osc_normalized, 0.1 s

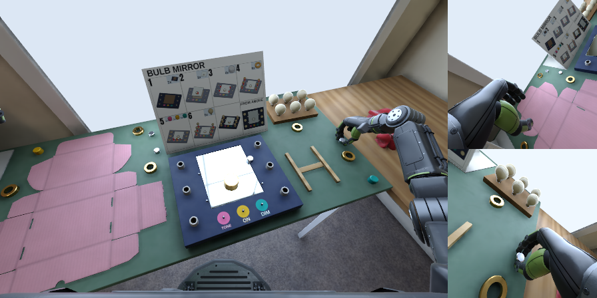R 589 -470 14, -1 0 -100, 97 25 -1, 15, tips 15 30 124, 24 61 125, 6 60 125, -10 40 59, -21 40 54. L 362 482 310, 1 -1 -100, -98 19 -1, 45, tips 15 -17 124, 21 -77 125, 4 -77 125, -12 -78 122, -27 -80 109. Base. Head 0 52. Camera 96 1 578, 62 0 -78, 0 -100 0

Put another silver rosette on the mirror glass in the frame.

[-0.006, 0.006, 0.036, 0.000, 0.000, 0.000, 0.99, -0.009, 0.002, 0.002, 0.000, 0.000, 0.000, 0.000, 0.000, 0.000, 0.000, 0.007, -0.003, 0.000, 0.003, -0.008, 0.000, 0.000, 0.000, 0.000, 0.000, 0.000, 0.05, 0.000, 0.000, 0.000, 0.000, 0.000, 0.000, 0.000, 0.000, 0.000, 0.000, 0.000, 0.000, 0.000, 0.000, 0.000, 0.000, 0.000, 0.000, 0.000, 0.000]
